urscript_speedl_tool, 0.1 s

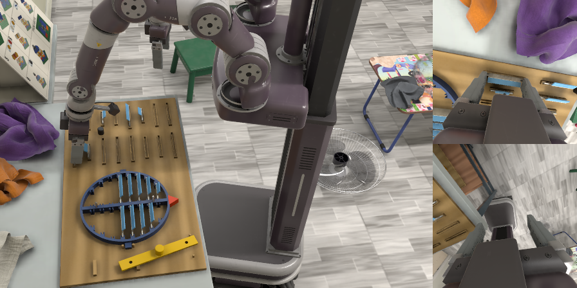R -119 984 1359, 0 100 0, 12 0 99, 94. L -322 1036 995, -19 98 -2, -18 -1 98, 77. Base. Camera 1072, 4 71 70, 100 -5 0

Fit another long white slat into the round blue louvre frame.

speedl(in_tool([0.000, 0.000, 0.000, 0.00, 0.00, 0.00]), a=5) # right
rq_move(0) # right
speedl(in_tool([0.000, 0.000, 0.000, 0.00, 0.00, 0.00]), a=5) # left
rq_move(82) # left
set_base([0.000, 0.000, 0.00])
